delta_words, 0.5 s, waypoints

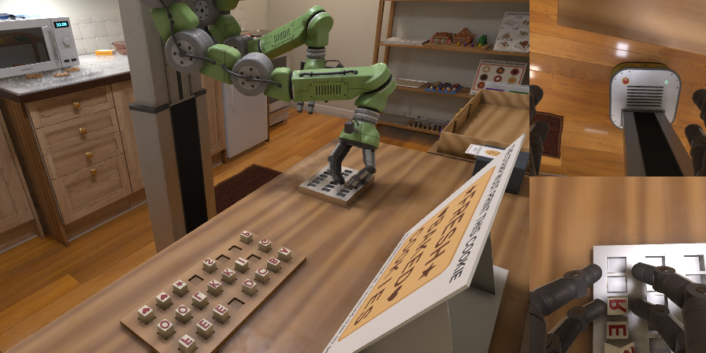R 198 440 824, -28 88 -38, -80 0 60, 25, tips 18 -21 146, 18 20 147, -18 20 147, -18 -19 147. L 158 359 1226, 0 100 0, -46 0 -89, 126, tips 18 74 147, 18 -74 147, -18 -74 147, -18 74 147. Base. Camera 486, -1 46 89, 100 2 0

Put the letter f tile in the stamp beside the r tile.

R up 8 close 1t500501500i500500500m500501500r500498500 L near 1 tipaway 0 B500500500
